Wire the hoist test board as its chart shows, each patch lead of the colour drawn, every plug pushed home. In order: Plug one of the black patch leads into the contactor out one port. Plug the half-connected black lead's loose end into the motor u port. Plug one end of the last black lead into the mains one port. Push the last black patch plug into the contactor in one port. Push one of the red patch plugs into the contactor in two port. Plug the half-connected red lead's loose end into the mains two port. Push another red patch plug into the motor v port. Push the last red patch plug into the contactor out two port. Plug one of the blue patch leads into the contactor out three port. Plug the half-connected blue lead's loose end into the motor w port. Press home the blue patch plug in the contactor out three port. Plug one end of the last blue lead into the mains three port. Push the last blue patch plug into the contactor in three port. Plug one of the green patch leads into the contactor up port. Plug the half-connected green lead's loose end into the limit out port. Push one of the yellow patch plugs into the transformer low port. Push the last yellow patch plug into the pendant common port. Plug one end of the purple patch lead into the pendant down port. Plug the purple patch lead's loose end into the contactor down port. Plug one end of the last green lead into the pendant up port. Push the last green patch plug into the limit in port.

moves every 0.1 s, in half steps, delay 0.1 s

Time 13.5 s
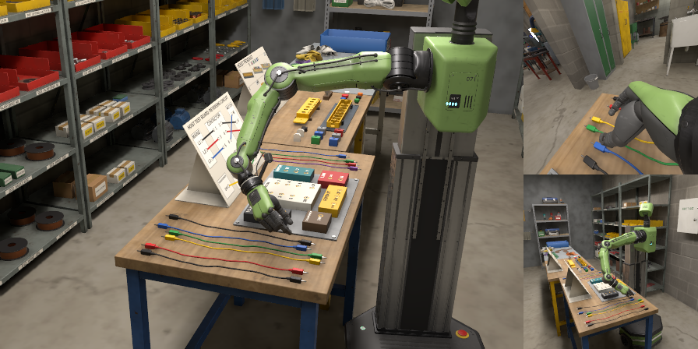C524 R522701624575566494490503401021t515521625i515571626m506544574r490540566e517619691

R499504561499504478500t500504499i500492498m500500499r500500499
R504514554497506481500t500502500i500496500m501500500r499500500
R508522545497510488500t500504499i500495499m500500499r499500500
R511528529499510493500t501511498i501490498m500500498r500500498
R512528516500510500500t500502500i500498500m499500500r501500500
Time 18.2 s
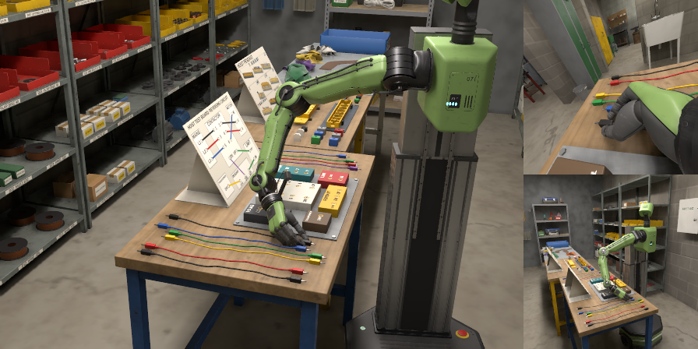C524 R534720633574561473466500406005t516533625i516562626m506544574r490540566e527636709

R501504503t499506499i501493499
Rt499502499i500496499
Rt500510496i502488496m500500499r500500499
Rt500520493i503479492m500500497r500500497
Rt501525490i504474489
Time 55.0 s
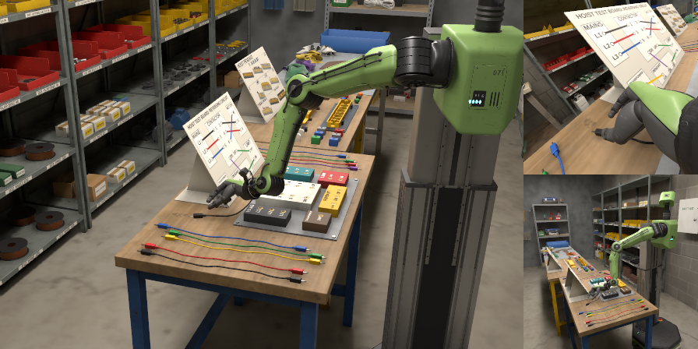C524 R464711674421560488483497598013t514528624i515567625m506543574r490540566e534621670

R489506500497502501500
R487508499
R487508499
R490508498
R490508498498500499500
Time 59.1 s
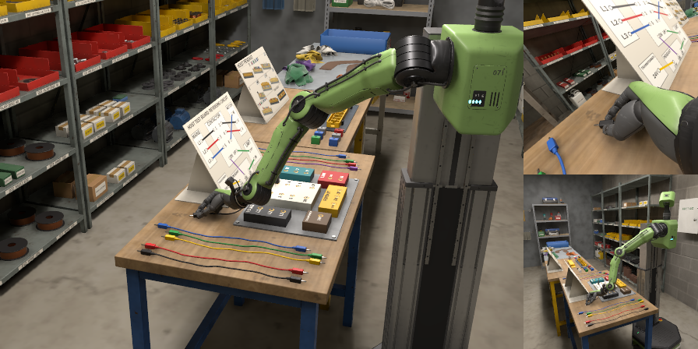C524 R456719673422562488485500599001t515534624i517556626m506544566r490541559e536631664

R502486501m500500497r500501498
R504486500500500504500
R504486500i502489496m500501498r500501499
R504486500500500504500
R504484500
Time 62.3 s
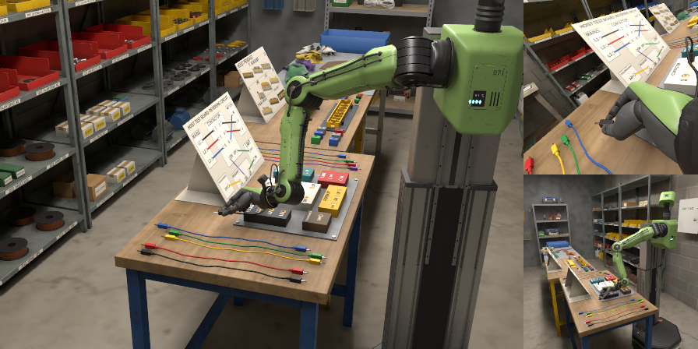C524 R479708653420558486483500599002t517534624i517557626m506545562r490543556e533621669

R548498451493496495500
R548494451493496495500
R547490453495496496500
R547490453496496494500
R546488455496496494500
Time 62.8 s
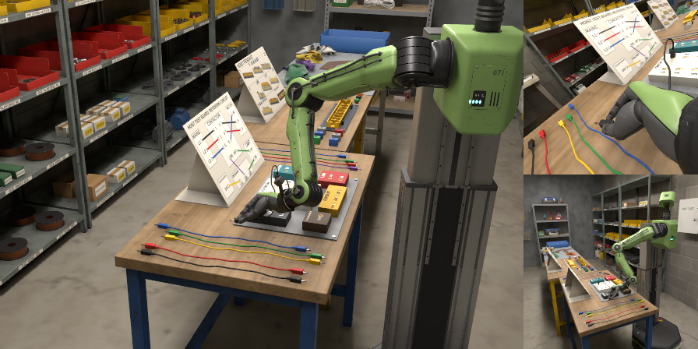C524 R492707640423561481480506598002t516534625i516557626m506545562r490543556e534623668

R545484457495496496500
R547482457495496496500
R546480459495496496500t500511496i502486495
R545478463495496496500
R542478464495496496500
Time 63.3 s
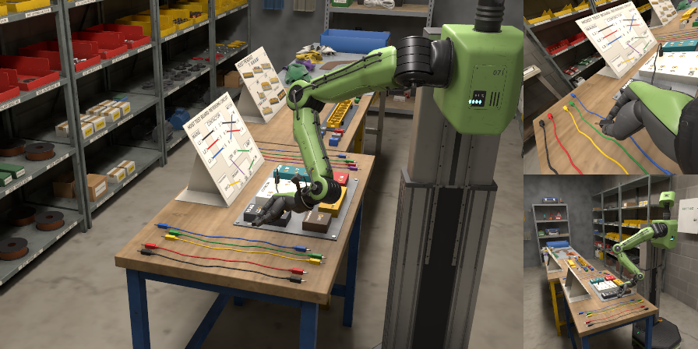C524 R504702629427564476478511597002t516534624i516557626m506545562r490543556e534624668

R538478469495496496500
R531482474497496497500t501514496i503484494
R521486481497496497500t502516495i503482493
R515490487t502511497i502486495
R507494494
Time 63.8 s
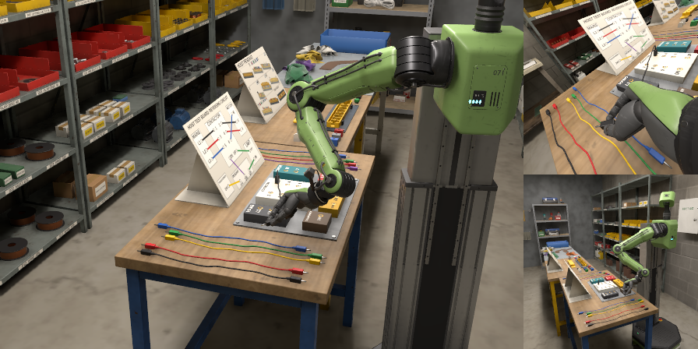C524 R512698623431566472475515596001t513535624i516557626m506545562r490543556e534625668

R503498497
hold
hold
B499500499
B495500494
B486500484
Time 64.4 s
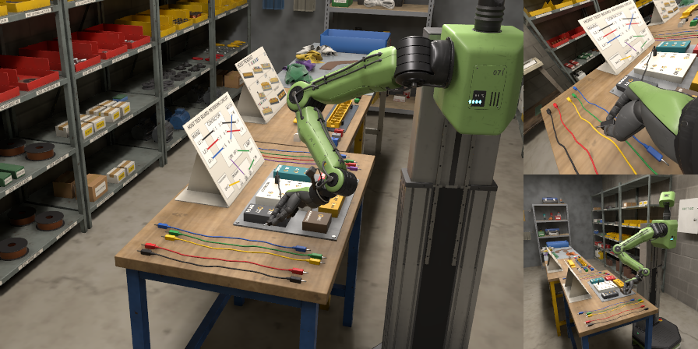C524 R512698623431566472475515596001t513534624i516557626m506545562r490543556e535625669

B475501472
R501500509 B464501461
B455502452
B447503443
B441503435
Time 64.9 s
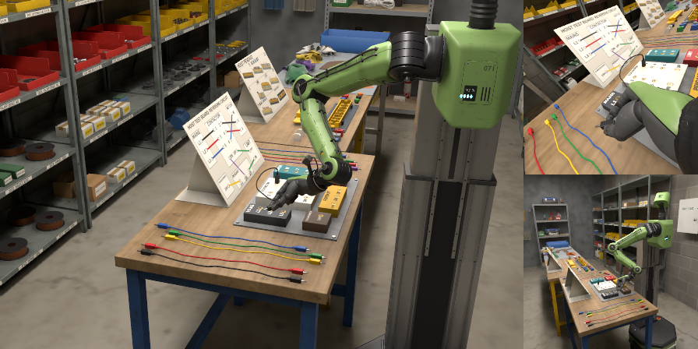C524 R514698657427566481488515598002t513534624i516557626m506545562r490543556e543625704

R503498503 B435504431
B432505426
R503498505 B430505424
R502498502500500502500 B430505426
B432505427
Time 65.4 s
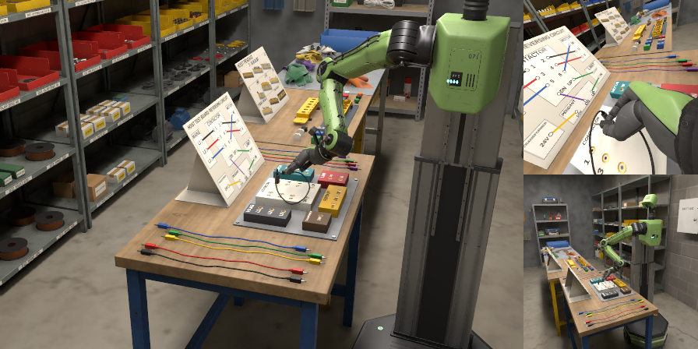C524 R530698724425566501514515598002t515534624i516557626m506545562r490543556e572625762

B435504430
B440504437
B447503443
B455503450
R499500494 B464502461
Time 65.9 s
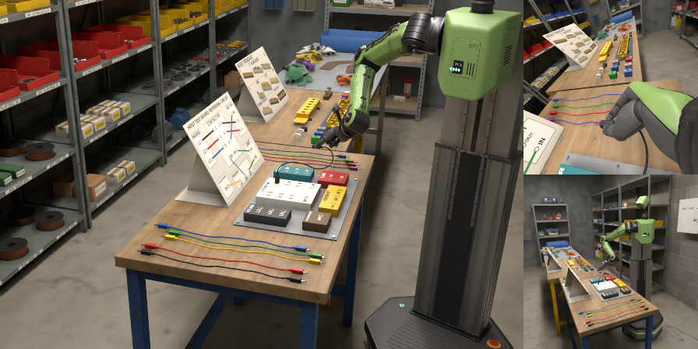C524 R560698779427566518537515592002t515534624i516557626m506545562r490543556e607624804

B473501473
B484501485
R496500493
hold
Rt498513496i502488496
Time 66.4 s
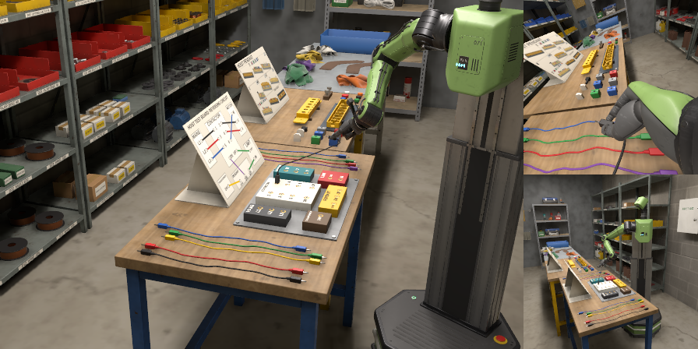C524 R571698793428566523543515589003t517533625i516556626m506545562r490543556e617625813

hold
hold
R502500501500500500500 B500500500
hold
hold
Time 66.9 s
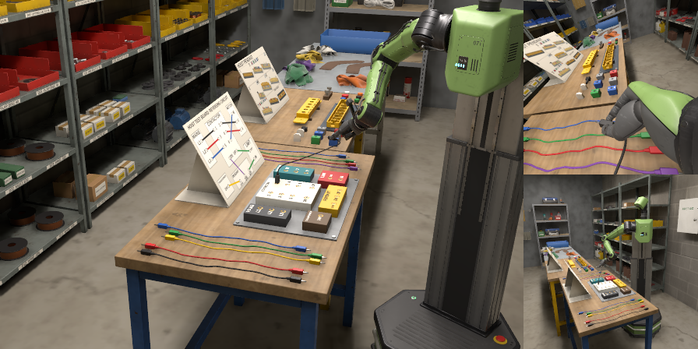C524 R571698793429566524544515589002t516533625i516556626m506545562r490543556e617625813

hold
Rt497512496
hold
hold
hold
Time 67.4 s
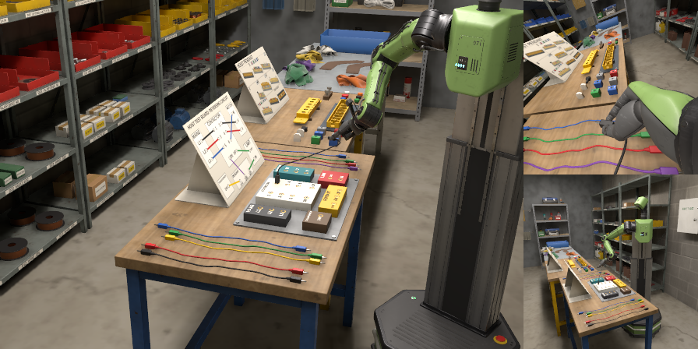C524 R571698793429566524544515589003t515533625i516556626m506545562r490543556e617625813

hold
R500498500
hold
hold
R500500500
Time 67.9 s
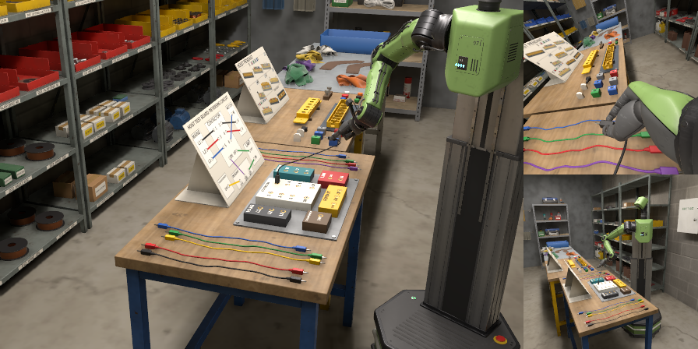C524 R571698793429566524544515589003t515533624i516556626m506545562r490543556e617625813

hold
hold
hold
hold
hold
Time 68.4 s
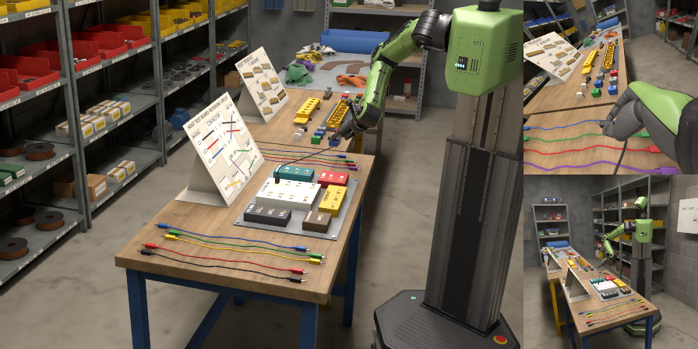C524 R571698793429566524544515589003t514533624i516556626m506545562r490543556e617625813

hold
R500498500
R500490500e500488500
R500476500e500474500
R500460500e498460501
R501450502e496450501
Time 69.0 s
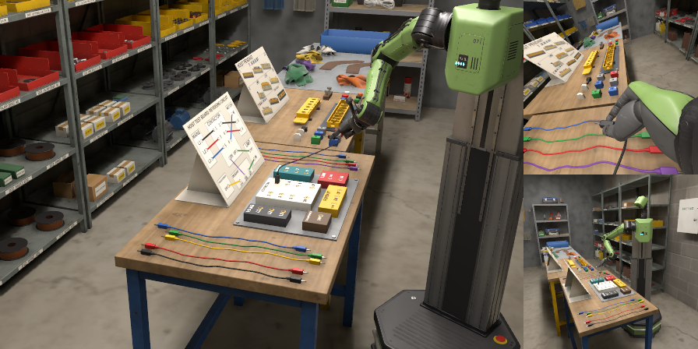C524 R571694793429566524544515589003t514533624i516556626m506545562r490543556e617621813

R501440502e493444504
R501442502e495446504
R500448500t500514496i502487495e496450501
R498452501t500516495i503486495e498454501
R498452501t500517495i503485494e498454501
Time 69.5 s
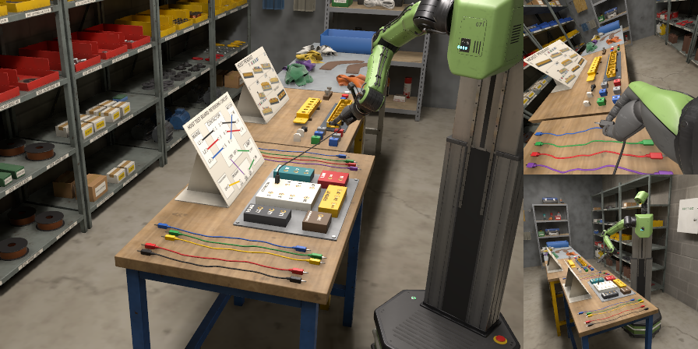C524 R571680793428565524543515589003t514533625i516555626m506545562r490543556e617607813

R501452502t500519493i503483493e498452501
R501452502t501521492i503481492e498452501
R501456502t501524491i503479491e500454500
R501466502t503523492i502481492e504460499
R501482502e504476499
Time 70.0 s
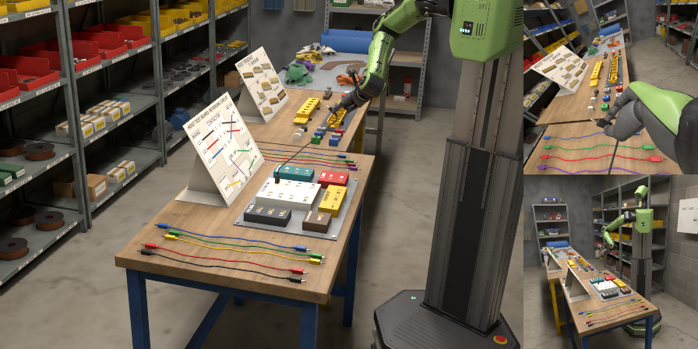C524 R571669793428566524543515589000t512534624i519554626m506545562r490543556e617596813

Rt505524491i502477489
Rt506524491
hold
Rt504514495i502486494
Rt505515494i502484492
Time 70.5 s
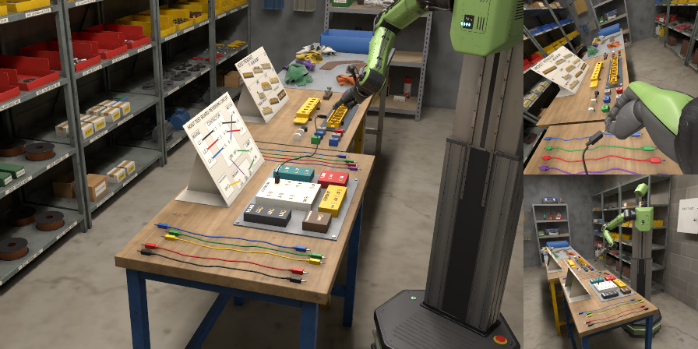C524 R571667793429566524544515589000t512541622i518548624m506545562r490543556e617595813

Rt503496502i499505502m500499503r500499502
Rt503501502i499503502m500499512r500497510
Ri499502501
Rt502504500m500500508
R496502495497502503500t502507498i501493498m500500502
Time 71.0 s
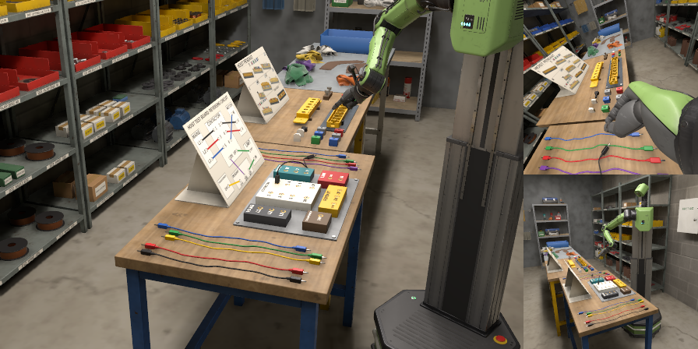C524 R571667793429566524544515589000t514540625i517552626m506544573r490540565e617595813

R490508488492504507500m500500497r500500497
R491508490t501504498i501494498
Rt501505498m500500497
Rt502505499i501496499m500500497r500501498
Rt501505499i501500500m500500499r500500499
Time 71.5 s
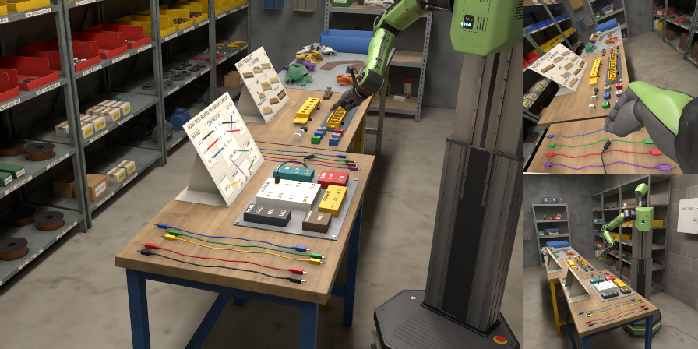C524 R569668792427565523545520587000t514539624i517549625m506544571r490540563e617596812

Rt501505499i500501500m500500501r500500501
Rm500500502
Rt501503499i500501500m500500502r500500502
Rm500500502r500500502
Rm500500502
Rt501504499
hold
hold
hold
hold
hold
hold
Rt501503499
hold
hold
Rt501504499
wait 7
Ri500502500
hold
Rt501503499
hold
hold
hold
Rt501504499i500501500
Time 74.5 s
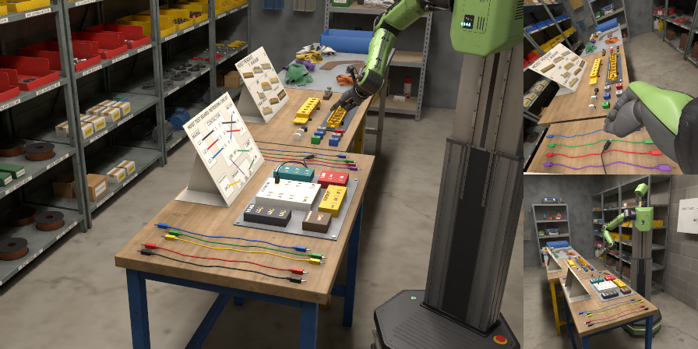C524 R570668792427565523545520587000t514538624i518549625m506544572r490541564e617596812

Rm500500499
Rr500500499
hold
Ri500502500
hold
hold
hold
hold
Rt500503499
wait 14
B506500493
B520500479
B535499462
B542498453
R494502494 B539498456
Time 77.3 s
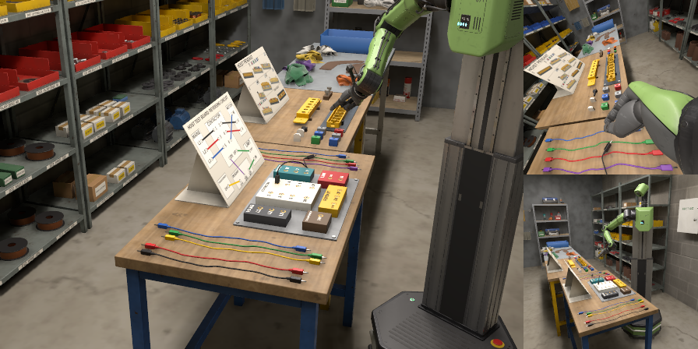C524 R569668793429565528551520584000t514538624i518549625m506544572r490541564e617596809

B527499471
hold
R508498507
hold
hold
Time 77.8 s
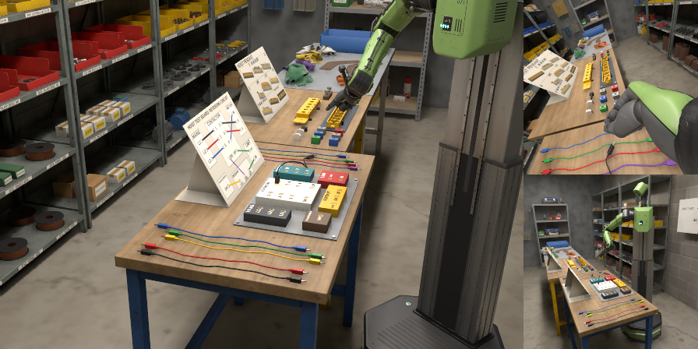C524 R567669794431565533557520580000t514538624i518549625m506544572r490541564e617596807

hold
R496500495
hold
hold
hold
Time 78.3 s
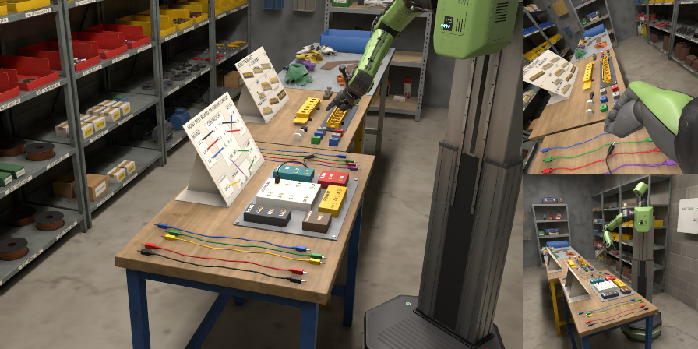C524 R566668794431565533556520580000t514538624i518549625m506544572r490541564e617596807

Ri500502500
Ri500502500
Ri500502500
Ri500502500
Ri500502500
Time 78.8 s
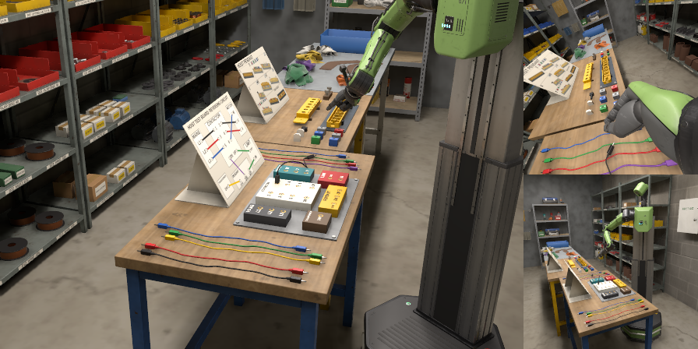C524 R566668794431565533556520580000t514538624i518549625m506544572r490541564e617596807

hold
hold
hold
hold
hold
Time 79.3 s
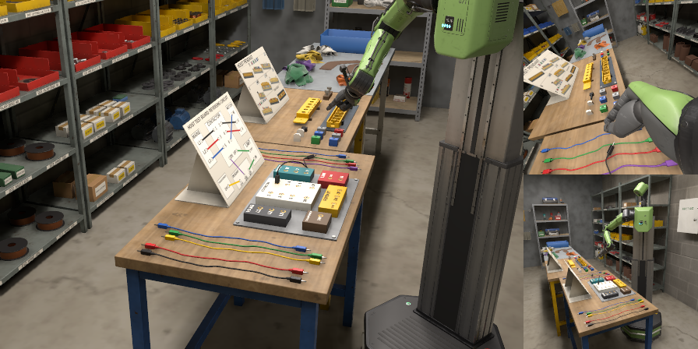C524 R567668794431565533556520580000t514538624i518549625m506544572r490541564e617596807

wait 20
Rt501504499
hold
hold
hold
R502502499498504505500
R503502501496510511500
R502504499494516516500
R502506499491520519500
R502506499490522522500
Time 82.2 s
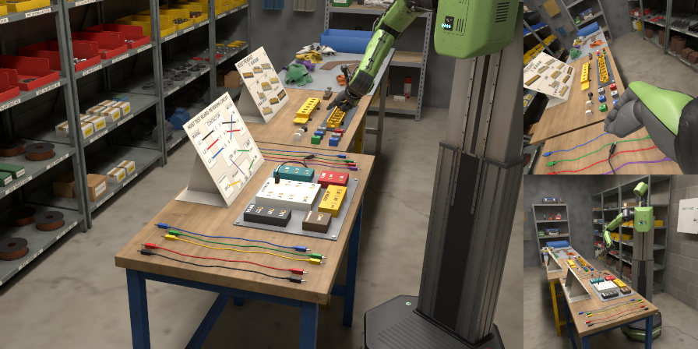C524 R567669794429560536561527574000t514538624i518549625m506544572r490541564e618598807

R500506500489524525500
R499508498489524525500
R500508500489524525500
R502508499489524525500
R502508499489524525500
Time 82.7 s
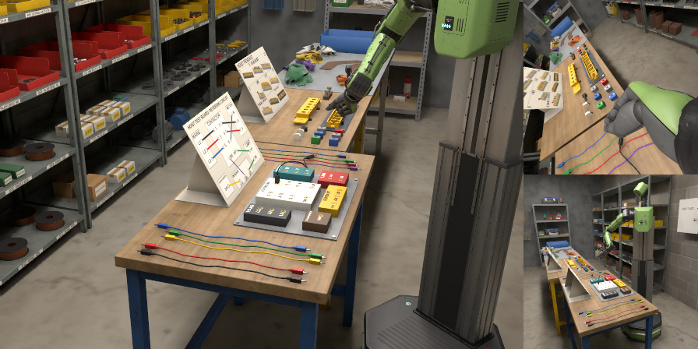C524 R567670795426548547567548557000t514538624i518549625m506544572r490541564e619600805

R502508499489524525500t501503498
R500506500489524525500
R500508500489526525500t500501499i500504501
R500508500489526525500t500498500i499507501m500500501r500500501
R499508498489524525500t500496500i499512502m500500502r500500502
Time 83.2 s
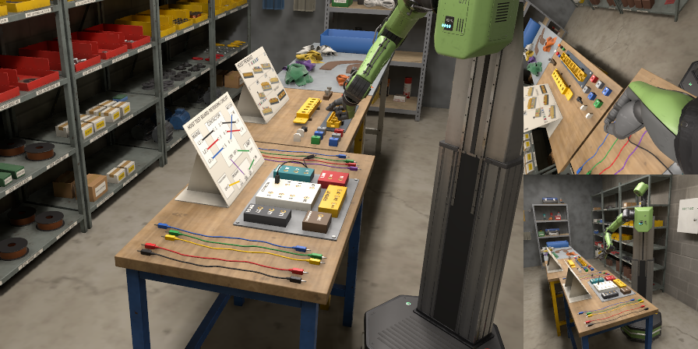C524 R567672795428536560564568536000t514538624i518550625m506544572r490541564e620603803

R498508501491524524500i499511502
R498508501491526524500t500498500i498508501
R498510501489526525500i499505500
R497510499489524525500t501501501i499504500
R498508501489524525500i499505500
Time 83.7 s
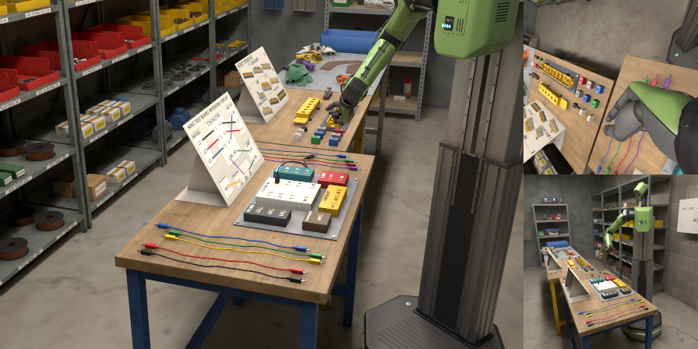C524 R567674796437526573553584516000t514534624i517556627m506544574r490541566e619605802

R498508501490524527500i499504500
R496508500490524527500i499503499
R496510500489524525500i500502499
R496510500489524525500i500502499
R496510500491524524500i500501500
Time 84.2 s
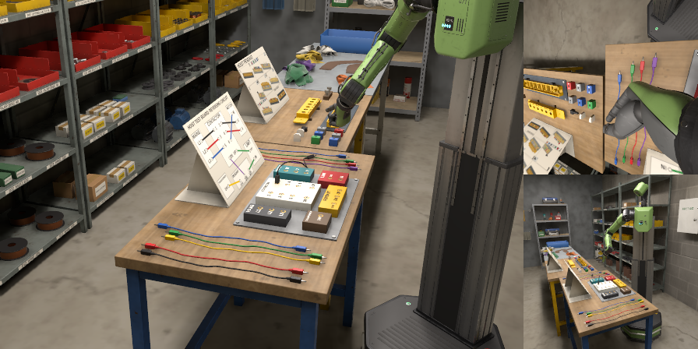C524 R566676797449519584533594499000t515535625i516557626m506544574r490541566e618606801

R494510501491524524500
R494510501490524527500
R494510501490524527500
R494510501490524527500
R495510503489524525500i499501500
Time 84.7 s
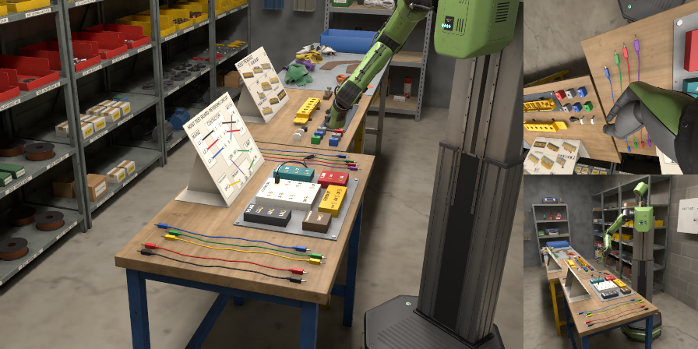C524 R565678797465517592509599485001t515535625i516558626m506544574r490541566e617607800

R495510503489524525500
R496510502489526525500t500499500
R496508502489526525500
R497508503491524524500
R497510503491524524500
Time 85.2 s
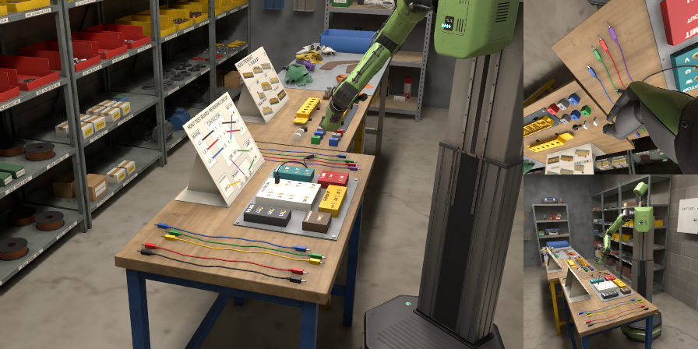C524 R564681798482519597482596477002t515535625i516559626m506544574r490541566e616607800

R498510501489526525500t500499500i500501500
R498510501489526525500
R499510503489524525500
R500510504489524525500
R500508504489526525500i500501500
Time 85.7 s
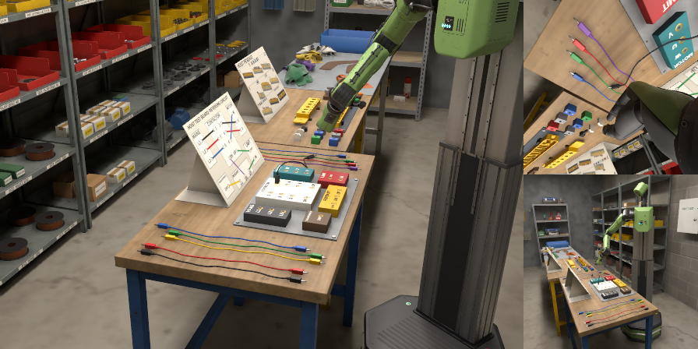C524 R565684799500526596456586476003t515534625i516559626m506544574r490541566e615607800

R500508504491526524500
R499510503491526524500t501499500i500502500
R499510503489526525500
R499508503489526525500t500499500
R500508504489526525500
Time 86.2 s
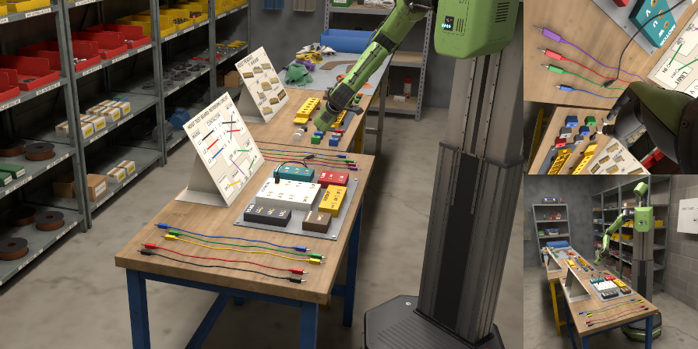C524 R565687800516537592433572483004t515533625i516561626m506544574r490541566e614606801

R501508506489526525500t500499500
R501508506491526524500
R503506505490526522500i500501500
R500506504489526525500
R500506504489526525500t500499500
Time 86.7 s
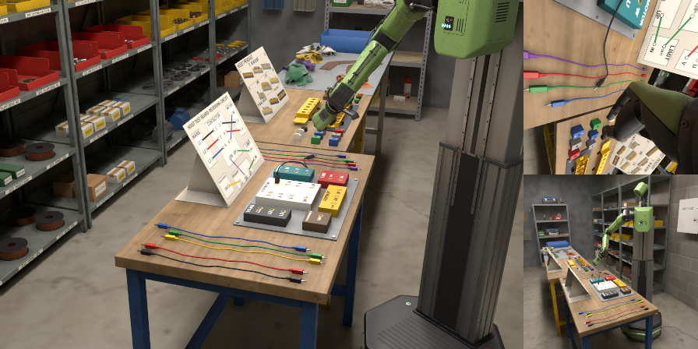C524 R566690801527549583416554495006t515532625i516561626m506544574r490541566e614604802

R500508504489526525500
R501506506489526523500i499501500
R501506506491526524500
R501504506491526524500
R499504507489526525500
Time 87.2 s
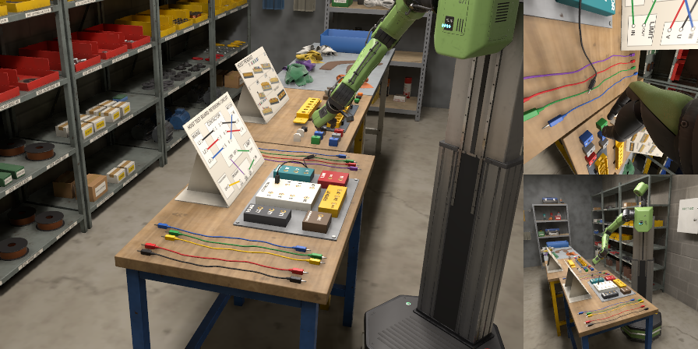C524 R566692802533563570407535513007t515531625i515562626m506544574r490541566e614603803

R499504507489524525500
R499506507489526523500
R499506507489526523500
R497504508489526525500
R497504508490526522500
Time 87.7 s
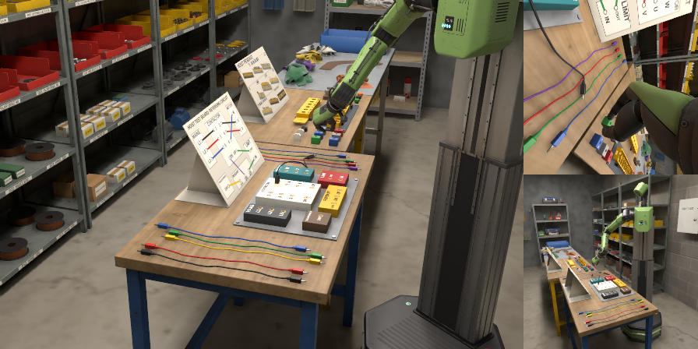C524 R565694803532577555407516532007t515531625i515562626m506544574r490541566e614600804

R496506506490526522500
R496508506489526523500
R495508509489526523500
R493506510489526523500
R493508508489524523500
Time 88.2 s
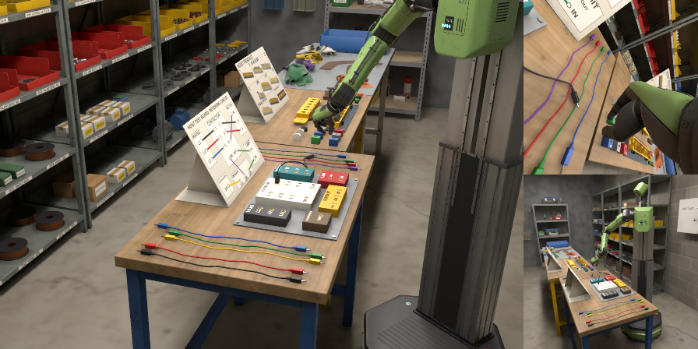C524 R564696805526588540415501553007t515531625i515562626m506544574r490541566e614600805

R493510508488524521500
R493514508488526521500
R490516507488526521500
R489520505487524519500
R489524505486522517500
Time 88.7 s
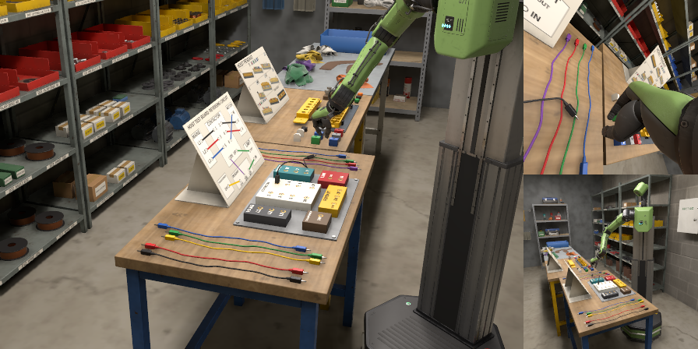C524 R561700806516596524430493571007t515531625i515562626m506544574r490541566e615602804

R489526501487518515500
R492528497489512510500
R493526494492508506500
R496520495495504503500
R498512496496502502500
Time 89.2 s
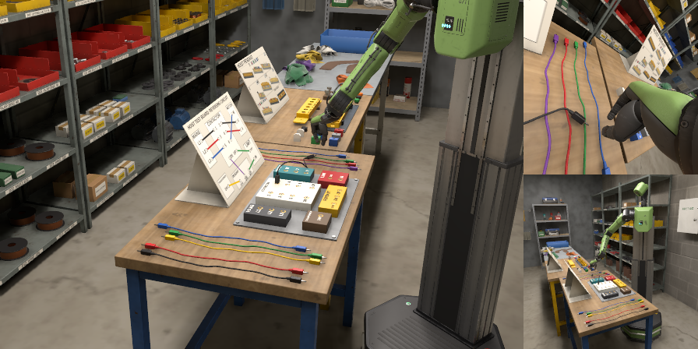C524 R559708806509599513441495580007t515531625i515562626m506544574r490541566e616607800

hold
hold
hold
hold
R497500497
R494502496498498501500
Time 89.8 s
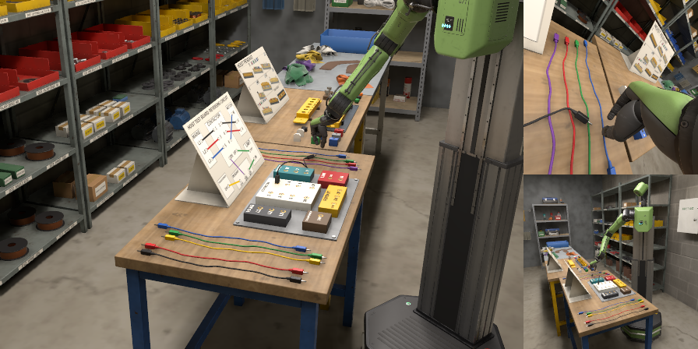C524 R559709805508599512441495581007t515531625i515562626m506544574r490541566e616608800

R490504493495498503500
R490504492
R489504490495500503500
R489506490495498503500
R487506491493498503500
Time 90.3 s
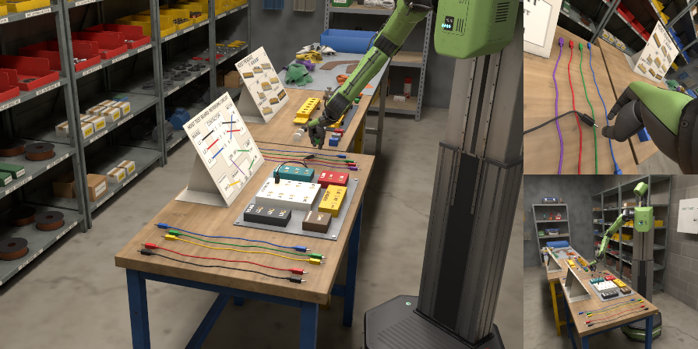C524 R556710803506600508440497580007t515531625i515562626m506544574r490541566e615609799

R487506491494498505500
R487506491494500505500
R486508489493500503500
R488508488495498503500
R489508490495498503500
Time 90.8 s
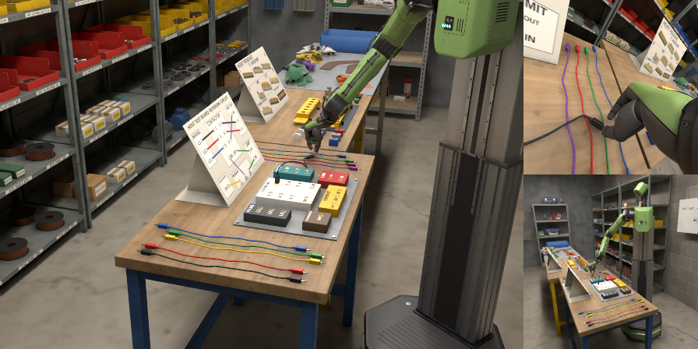C524 R552712800502600502439500579007t515531625i515562626m506544574r490541566e615611797

R488508492495500503500
R489508494495502504500
R491508495
R494508496496502502500
R495508498
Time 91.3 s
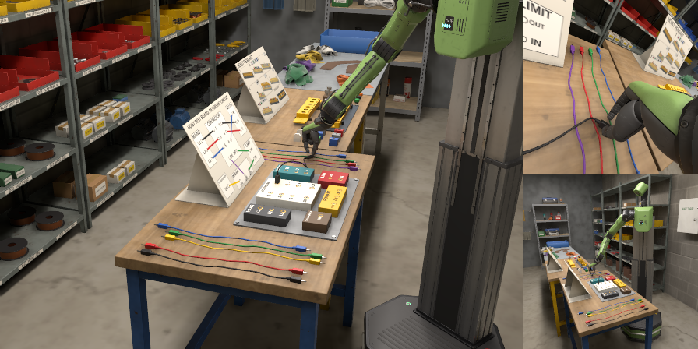C524 R549715798500600498440501580007t515531625i515562626m506544574r490541566e614613795

R496508500498502501500
R498508501500502500500
R499508503
R500508500
R500506500501500497500
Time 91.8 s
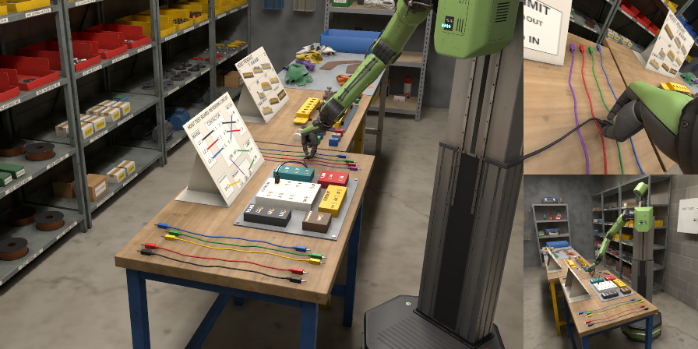C524 R549717798500600498441502580007t515531625i515562626m506544574r490541566e614615793

R503506501
R503506501501500497500
R503506501
R503506501501500497500
R503504501
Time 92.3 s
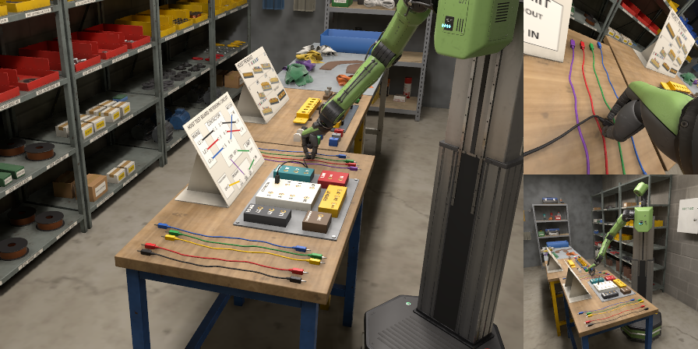C524 R550719799502600499441502580007t515531625i515562626m506544574r490541566e614616792

R503504501
R503502501502500499500
R503504501
hold
R501502502t499499500
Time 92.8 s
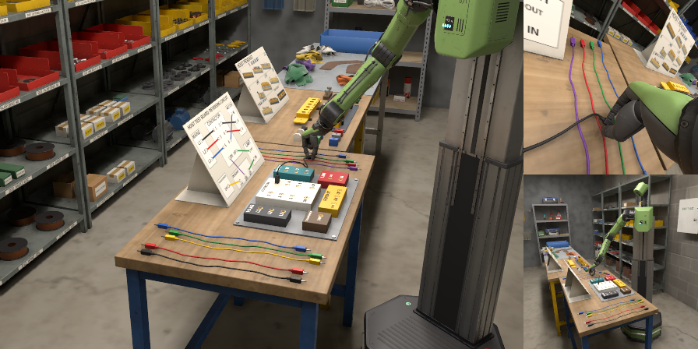C524 R550719799503600499441502580006t516532624i515562626m506544574r490541566e614617791

Rt499504500i501494500
Rt499504500i501493500
Ri500497499
Rt500509497i502488496m500500499r500500499
Rt501518494i503480492m500500497r500500497
